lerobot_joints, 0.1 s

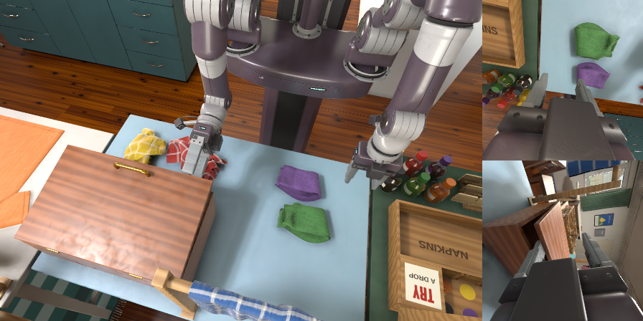R joints 0 19 67 103 0 -84 -90, 481 -192 1014, 97 -1 -26, 26 0 97, 76. L joints 7 38 -14 137 -1 18 -6, 376 227 1004, 1 1 -100, 0 -100 -1, 56. Torso joints 793. Base. Camera 816 18 1657, -53 -13 -84, -26 96 1
{"right_j1.pos": 0.5, "right_j2.pos": 18.6, "right_j3.pos": 66.9, "right_j4.pos": 103.3, "right_j5.pos": 0.0, "right_j6.pos": -84.2, "right_j7.pos": -90.1, "right_grip.pos": 81, "left_j1.pos": 6.7, "left_j2.pos": 37.7, "left_j3.pos": -13.6, "left_j4.pos": 136.9, "left_j5.pos": -0.9, "left_j6.pos": 18.4, "left_j7.pos": -6.1, "left_grip.pos": 60, "t1.pos": 792.8, "forward.pos": 0.0, "left.pos": 0.0, "turn_left.pos": 0.0}

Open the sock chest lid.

{"right_j1.pos": 0.4, "right_j2.pos": 15.3, "right_j3.pos": 64.4, "right_j4.pos": 106.0, "right_j5.pos": 0.2, "right_j6.pos": -80.3, "right_j7.pos": -90.1, "right_grip.pos": 80, "left_j1.pos": 6.7, "left_j2.pos": 37.7, "left_j3.pos": -13.6, "left_j4.pos": 136.9, "left_j5.pos": -0.9, "left_j6.pos": 18.4, "left_j7.pos": -6.1, "left_grip.pos": 60, "t1.pos": 792.9, "forward.pos": 0.0, "left.pos": 0.0, "turn_left.pos": 0.0}
